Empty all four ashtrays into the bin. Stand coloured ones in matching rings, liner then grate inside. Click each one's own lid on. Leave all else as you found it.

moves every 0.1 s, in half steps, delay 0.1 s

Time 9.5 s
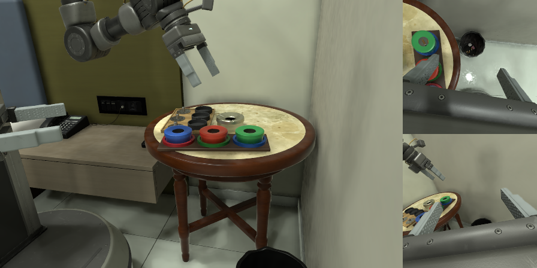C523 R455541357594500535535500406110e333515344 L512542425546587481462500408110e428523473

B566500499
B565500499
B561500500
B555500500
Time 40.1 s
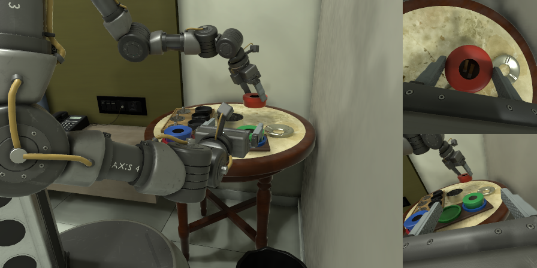C523 R522569423538500592592500462110e449538329 L549577509545587521543500410085e448526505

hold
hold
L500512500
L500526500
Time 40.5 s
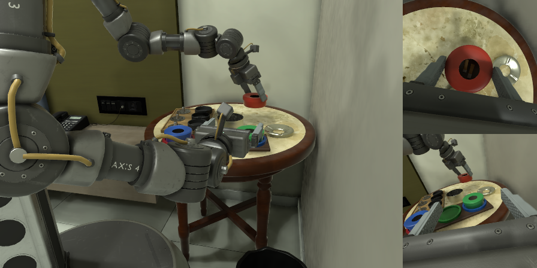C523 R522569423538500592592500462110e449538329 L549578509545587522543500410085e448526505

L500540500
L498548499
L498548499
L500540500
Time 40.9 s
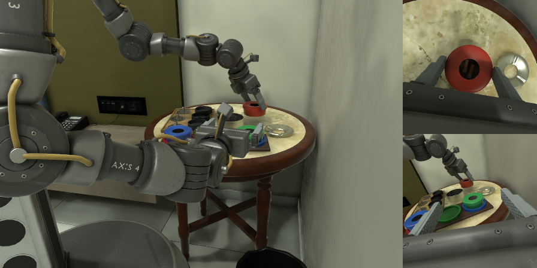C523 R522570423538500592592500462110e449538329 L549588509545587522543500410085e449526505

L500530500
L498524499
L498516499
L500510500500498500511
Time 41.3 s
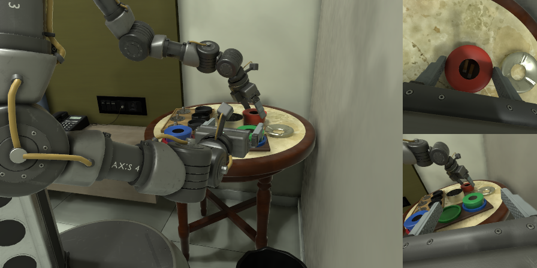C523 R522570423538500592592500462110e449538329 L549593509545587522543500410085e450525505

L500506500
hold
hold
L500498500
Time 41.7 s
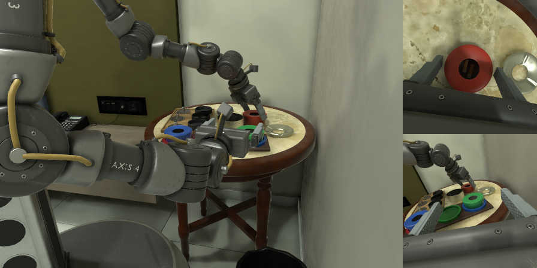C523 R522570423538500592592500462110e449538329 L549594509545587522544500410096e450525504

L500486500
L499472497500502500500
L496450489500504500500e485506500
L493438475500506500504
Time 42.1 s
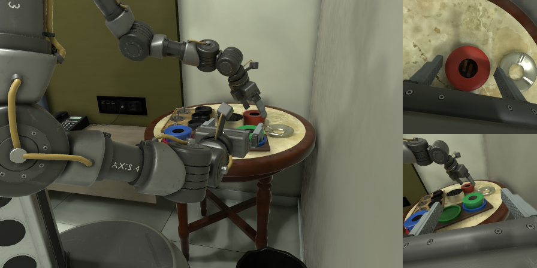C523 R522570423538500592592500462110e449537329 L549589509545587521543500410096e448526505

L488448442498512499500
L481470415500518500500
L477490398500520500500
L474500395500520500500
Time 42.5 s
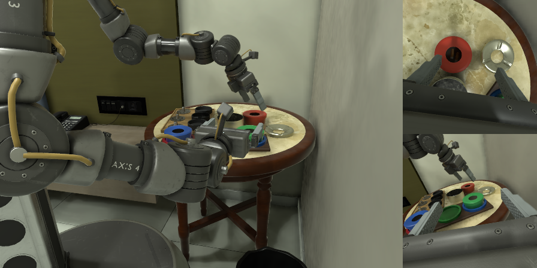C523 R522570423538500592592500462110e449537329 L545581493547587516532500405100e444529502

L474504395499522502500
L475504397499522502500e490514474
L477504403500520500500e492512474
L482504413500518500500
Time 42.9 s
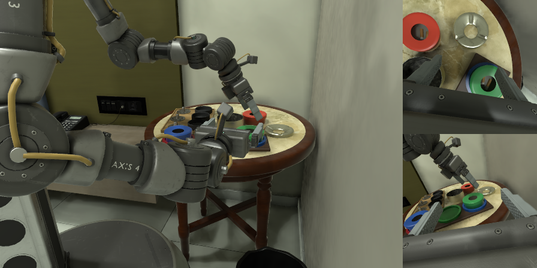C523 R522570423538500592592500462110e449537329 L540582471549587509518500402100e442531497

L485504439500512500500
L489504460498508499500
L495502481
L499500493500502500500
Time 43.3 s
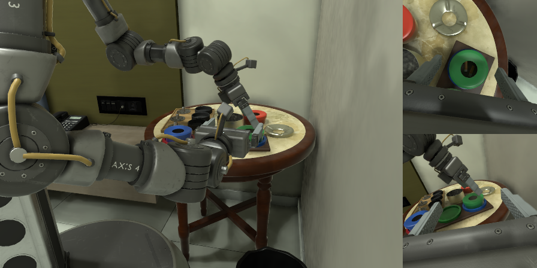C523 R522570423538500592592500462110e449537329 L538582462550587506511500401100e442532496

hold
hold
L499514502
L500528500
